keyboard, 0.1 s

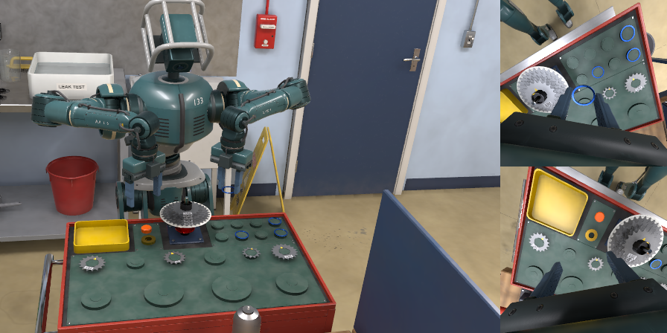R -219 766 1348, 0 100 0, 64 0 77, 82. L 9 769 1448, 0 100 -1, 89 -1 -45, 41. Base. Camera 1898, 4 43 90, 100 -9 0

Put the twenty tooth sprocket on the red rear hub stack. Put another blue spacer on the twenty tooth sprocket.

R> a18 s15 e2 L> a23 s2 x8
